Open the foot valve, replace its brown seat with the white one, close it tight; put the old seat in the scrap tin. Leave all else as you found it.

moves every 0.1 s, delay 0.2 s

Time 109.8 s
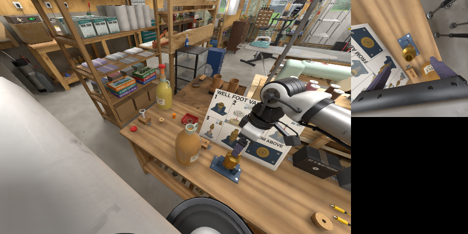C545 R564598309500600500424500436109e589542222

hold
hold
hold
hold
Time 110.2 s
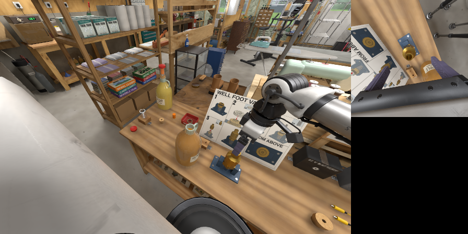C545 R564598309500600500424500435109e589542222

hold
hold
hold
hold
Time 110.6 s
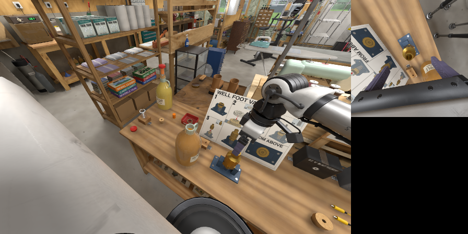C545 R564598309500600500424500435109e589542222

done
